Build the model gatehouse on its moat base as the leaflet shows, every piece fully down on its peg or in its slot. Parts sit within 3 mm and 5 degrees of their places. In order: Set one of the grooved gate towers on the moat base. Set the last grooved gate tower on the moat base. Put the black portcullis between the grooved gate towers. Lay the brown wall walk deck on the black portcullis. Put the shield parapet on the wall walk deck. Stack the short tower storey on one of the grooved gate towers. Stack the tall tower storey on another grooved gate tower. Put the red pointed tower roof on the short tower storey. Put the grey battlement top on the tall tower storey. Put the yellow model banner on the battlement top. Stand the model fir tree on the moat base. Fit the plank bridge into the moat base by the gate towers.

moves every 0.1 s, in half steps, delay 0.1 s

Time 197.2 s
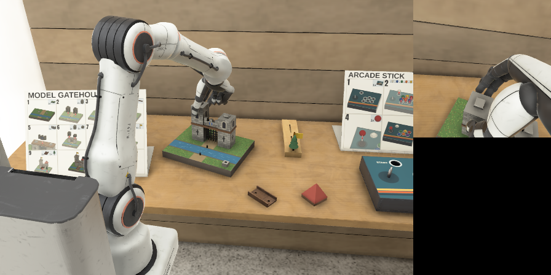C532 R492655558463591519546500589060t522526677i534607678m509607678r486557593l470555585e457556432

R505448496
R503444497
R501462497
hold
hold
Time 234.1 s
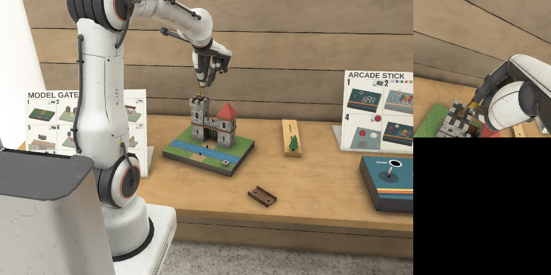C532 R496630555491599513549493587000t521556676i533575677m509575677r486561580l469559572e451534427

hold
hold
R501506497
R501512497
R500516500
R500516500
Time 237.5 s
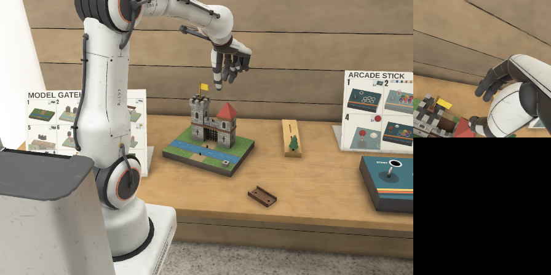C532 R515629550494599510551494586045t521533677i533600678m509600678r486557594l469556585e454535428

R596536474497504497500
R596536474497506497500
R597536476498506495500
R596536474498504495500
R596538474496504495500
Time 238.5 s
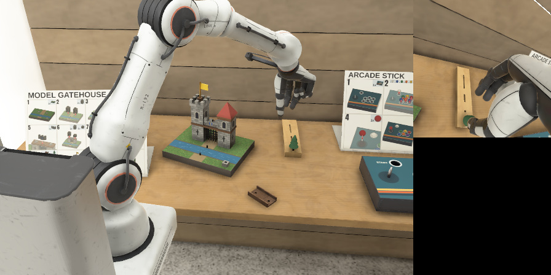C532 R568649536498600504558498582048t521532677i533601678m509601678r486557594l469556585e480546441

R564574482496506495500
R542590490
R521592497500504496500
R505564498500502496500
hold
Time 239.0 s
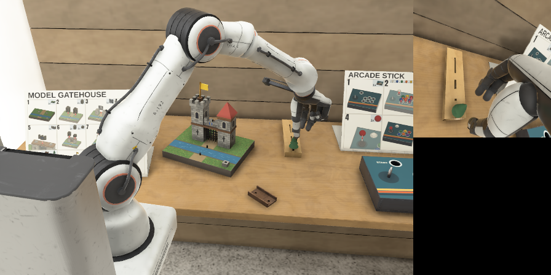C532 R581671533499600501560500580048t521532677i533601678m509601678r486557594l469556585e493557447

R498498501
hold
hold
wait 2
R496500500
hold
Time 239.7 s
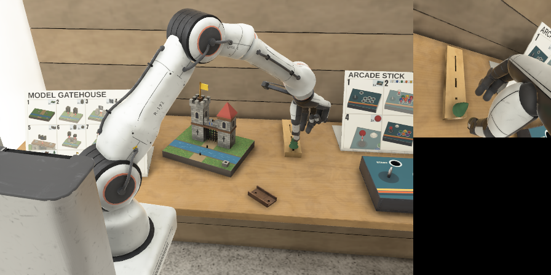C532 R581670533500600502560499580048t521532677i533601678m509601678r486557594l469556585e493557447

hold
hold
R492528506
R485552511
R483558512
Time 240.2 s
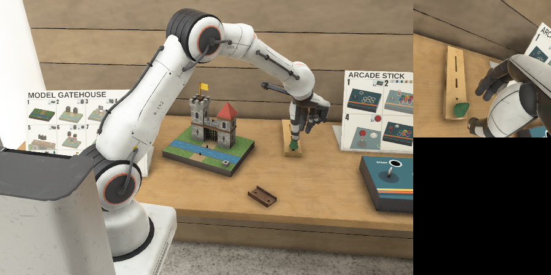C532 R580672534500600502560498580048t521532677i533601678m509601678r486557594l469556585e493557448

R487544510
R490534507
R492528506
R495516502
hold
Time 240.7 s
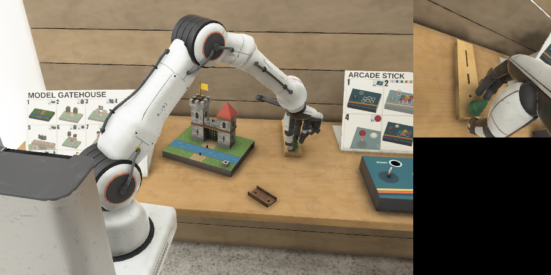C532 R577684536500600501560499580048t521532677i533601678m509601678r486557594l469556585e495562451

hold
Rt500504500i500496500m500497500
Rt500506500i500494500m500494500
Rt500506500i500494500
Rt500505500i500494500m500494500
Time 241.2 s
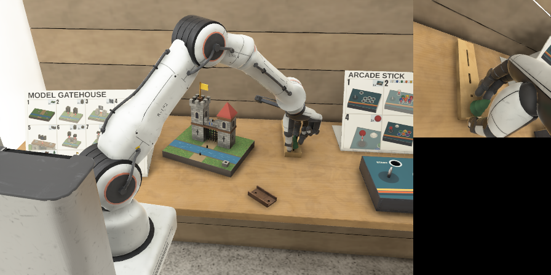C532 R577684536500600501560499580041t522535677i533597678m509598678r486557594l469556585e495562451

Rt500505500i500494500m500494500
Rt500505500i500494500m500494500
Rt500505500i500494500m500494500
Rt500505500i500494500m500494500
Rt499500500i500499500m500498500
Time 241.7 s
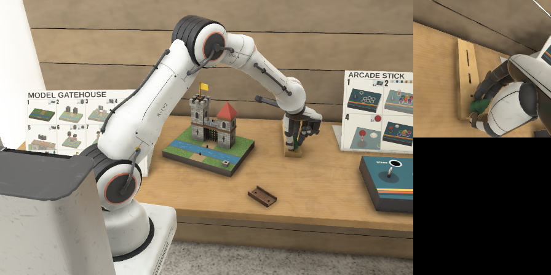C532 R577684536500600501560499580024t522543677i533588679m509588678r486557594l469556585e495562451

Rt500506498i500497498m500498498r500501499l501500499
Rt500508497i500497498r500501497l501500497
Rt501509498i500496499m500497499r500500496l501500496
Rt501506499r500500496l500500496
Rr500501496l500501497
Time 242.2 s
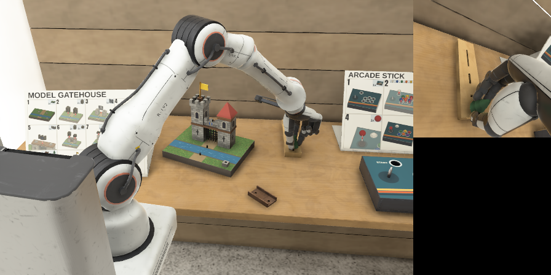C532 R577684536500600501560499580019t522546676i534586678m509586678r486557590l470556581e495562451

Ri499496499l500501498
hold
R499502498
R499498498
R497494499502500499500
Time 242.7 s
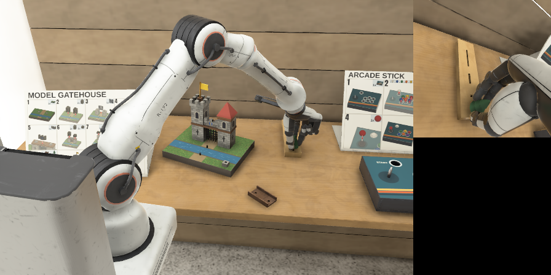C532 R577684536500600501560499580020t522545677i534585678m509586678r486558587l470557579e495561451

R497490499
R499486498t501507498m500496498r499501498l500500498
R500482500t501509498i499495499r499501497l500501498
R500478500
R499478498t501510497m499495498r500501497l501501498
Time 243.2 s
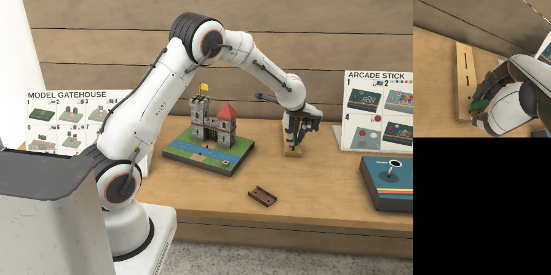C532 R577680536501600502560498580019t522545677i534585678m509586678r486559585l469558577e494560450

R499486498t501511497i499494498m499494498l501501498
Rt501512497i499493498m499493498r500501497l501501497
hold
Rt501513497r500502498l500500498
R500498500
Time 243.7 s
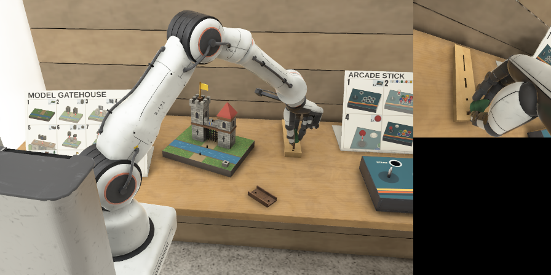C532 R577677536501600502560498580018t522546677i534584678m508585678r486560581l469559573e493559450

R500486500
R497472497500502500500
R481462491500504500500
R460460485500506500500
R436462474500510500500
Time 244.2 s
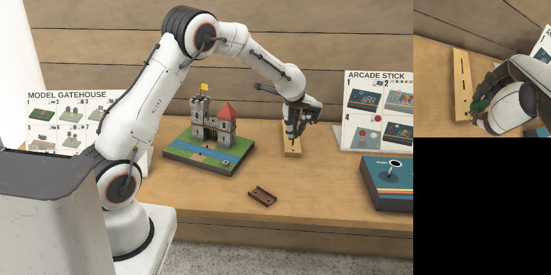C532 R574671535501600502562498578018t522546677i534585678m508585678r486561580l469559573e490556448

R416468466498512501500
R408472463499512503500
R407474465499512503500
R425480471498510501500
R441486476496508502500
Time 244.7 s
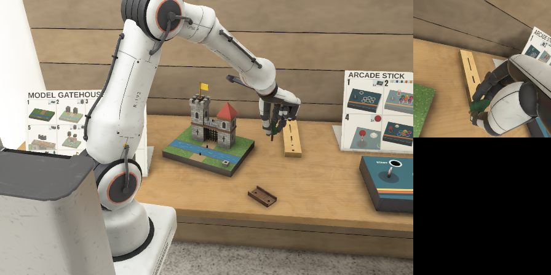C532 R552662526501600504571497571018t522546677i534585678m508585678r486561580l469559573e473542438

R451488480497506503500
R450486481499506503500
R434482475499508503500
R415478468499512503500
R404474463499514503500
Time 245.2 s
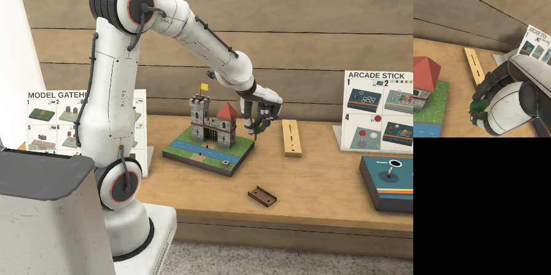C532 R536657520501600503576497565018t522546677i534585678m508585678r486561580l469559573e461536429

R404480463498514501500
R412504466497514503500
R420534470497514503500
R452564482499510503500
R482580495499506503500
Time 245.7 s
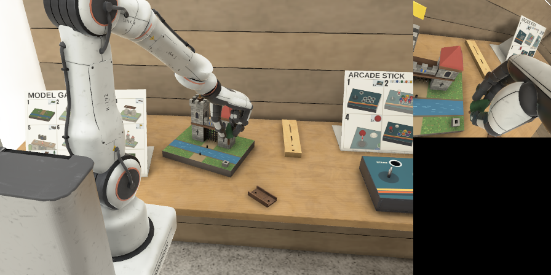C532 R514657511501600504584497554018t522546677i534585678m508585678r486561580l469559573e446533414

R496576500
R498556501
R500528500
hold
hold
